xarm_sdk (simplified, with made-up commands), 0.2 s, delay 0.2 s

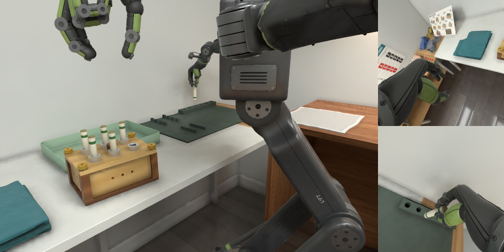R 339 -701 926, 0 -1 -100, 77 -64 1, 9, tips 15 35 124, 24 57 125, 6 61 125, -10 43 56, -22 42 51. L 202 478 1178, 1 1 -100, -94 -34 -1, 34, tips 15 -22 125, 24 -71 125, 6 -71 125, -10 -40 66, -21 -39 59. Base. Camera 12 824 1192, 22 -92 -31, -97 -22 -3
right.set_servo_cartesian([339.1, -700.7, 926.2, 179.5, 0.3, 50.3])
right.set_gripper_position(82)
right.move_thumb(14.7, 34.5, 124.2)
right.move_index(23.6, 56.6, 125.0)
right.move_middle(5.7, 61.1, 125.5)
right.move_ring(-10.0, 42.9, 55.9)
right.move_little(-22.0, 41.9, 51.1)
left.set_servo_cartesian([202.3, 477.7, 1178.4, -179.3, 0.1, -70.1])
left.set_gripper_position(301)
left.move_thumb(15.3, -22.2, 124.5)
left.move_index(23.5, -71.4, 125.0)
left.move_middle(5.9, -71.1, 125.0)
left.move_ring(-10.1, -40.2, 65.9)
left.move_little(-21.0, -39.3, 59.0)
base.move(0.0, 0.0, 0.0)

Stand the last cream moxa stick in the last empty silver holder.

right.set_servo_cartesian([362.8, -613.2, 937.6, 180.1, -0.1, 67.7])
right.set_gripper_position(0)
right.move_thumb(15.1, 45.1, 121.2)
right.move_index(22.7, 52.2, 123.4)
right.move_middle(5.6, 54.9, 123.2)
right.move_ring(-10.1, 43.1, 55.6)
right.move_little(-21.6, 41.9, 51.2)
left.set_servo_cartesian([202.3, 477.8, 1178.4, -179.3, 0.1, -70.1])
left.set_gripper_position(298)
left.move_thumb(15.9, -22.7, 124.8)
left.move_index(23.5, -71.6, 125.0)
left.move_middle(5.7, -71.4, 124.6)
left.move_ring(-10.2, -40.4, 65.6)
left.move_little(-21.3, -39.3, 58.7)
